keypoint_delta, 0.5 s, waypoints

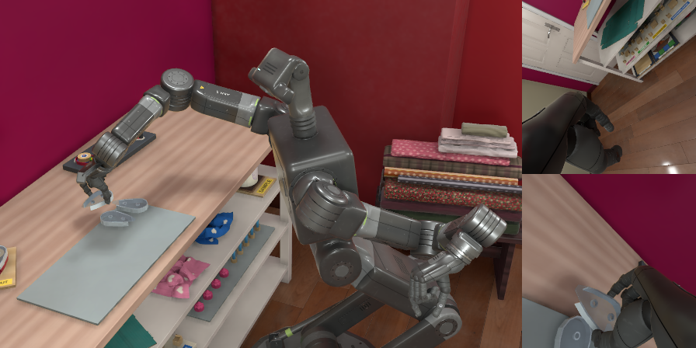R -475 1043 1653, 12 98 17, -84 0 55, 33, tips 15 14 124, 15 78 126, 7 45 63, -10 43 56, -22 42 51. L 342 1020 1139, -4 91 -41, 100 0 -10, 12, tips 15 -27 124, 16 -65 126, 7 -44 74, -10 -40 66, -21 -39 59. Base. Camera 1941, -1 51 86, 100 1 0

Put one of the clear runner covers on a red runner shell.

R476500612464501536477501477t501511499i501489499m500499500r500501500l500500500 L500500501t500500500i500500500m500500499r500500500l501500499 B500500500
